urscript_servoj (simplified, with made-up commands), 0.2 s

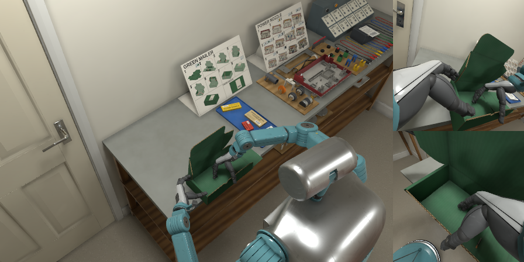R joints 70 29 -72 98 67 -71 61, 468 -23 42, -46 30 -84, 88 25 -39, 94, tips 15 -8 124, 21 100 126, 4 101 125. L joints 14 32 -7 119 69 -52 44, 483 134 131, 2 -91 -41, -100 -2 0, 87, tips 15 3 124, 20 -99 125, 4 -98 125. Torso joints 271. Base. Camera -58 605 1336, 49 -42 -76, -66 -76 0
right: servoj([1.2224, 0.5005, -1.2620, 1.7130, 1.1652, -1.2390, 1.0563])
right: rq_move(6)
right: set_thumb([0.015, -0.008, 0.124])
right: set_index([0.021, 0.100, 0.126])
right: set_middle([0.004, 0.101, 0.125])
left: servoj([0.2485, 0.5633, -0.1173, 2.0771, 1.2117, -0.9019, 0.7636])
left: rq_move(24)
left: set_thumb([0.015, 0.003, 0.124])
left: set_index([0.020, -0.099, 0.125])
left: set_middle([0.004, -0.098, 0.125])
set_torso([0.271])
set_base([0.000, 0.000, 0.0000])

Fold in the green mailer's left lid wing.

right: servoj([1.2082, 0.4922, -1.2734, 1.6750, 1.1877, -1.2478, 1.0379])
right: rq_move(13)
right: set_thumb([0.012, -0.003, 0.125])
right: set_index([0.021, 0.102, 0.125])
right: set_middle([-0.001, 0.105, 0.126])
left: servoj([0.2508, 0.4126, -0.1983, 2.1684, 0.8663, -0.9423, 0.9752])
left: rq_move(27)
left: set_thumb([0.015, 0.004, 0.124])
left: set_index([0.022, -0.096, 0.126])
left: set_middle([0.004, -0.097, 0.125])
set_base([0.000, 0.000, -0.0001])
